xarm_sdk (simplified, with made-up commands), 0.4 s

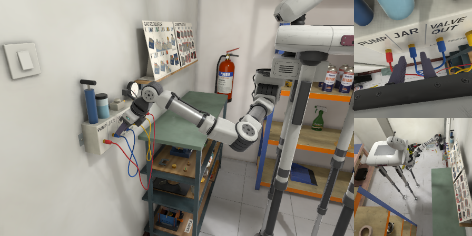R 750 454 998, 63 5 -77, 8 -100 0, 31. Base. Camera 212 1122 1392, 37 -85 -38, -91 -41 1
arm.set_servo_cartesian([749.9, 454.2, 997.7, -179.9, -39.4, 4.8])
arm.set_gripper_position(240)
base.move(0.0, 0.0, 0.0)

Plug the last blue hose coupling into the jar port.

arm.set_servo_cartesian([673.4, 448.2, 1030.1, -180.1, -39.4, 4.8])
base.move(0.1, 0.0, 0.0)
